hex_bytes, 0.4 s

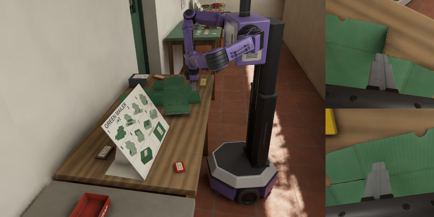R 143 738 1663, 0 100 0, -2 0 -100, 0. L 140 671 1454, 1 99 17, -2 17 -98, 0. Base. Camera 781, -4 48 88, 100 8 0

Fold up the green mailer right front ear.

7D83FD7B67FB7F87DDFFF7F6746B216687F67DFFFF800800800
